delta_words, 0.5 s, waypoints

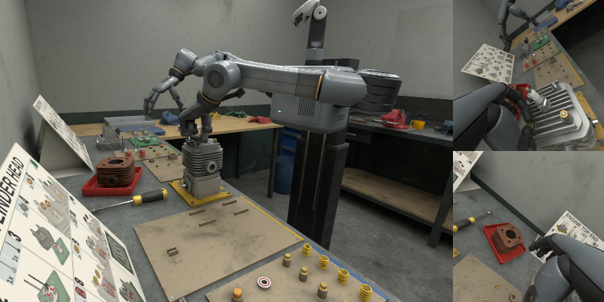R -237 147 991, 2 100 1, -83 2 -56, 96, tips 17 -21 118, 30 113 120, 6 114 121, -19 114 117. L -82 200 717, 0 100 -1, 78 0 -63, 0, tips 17 -36 107, 25 -56 109, 6 -45 63, -13 -42 57. Base. Camera 379, 1 29 96, 100 -4 0

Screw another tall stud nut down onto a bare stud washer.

R right 0t500500500i500500500m500500500r500500500 L left 1 down 1 away 1 cw 21t502492497i499509494m500500500r500500500 B500500500
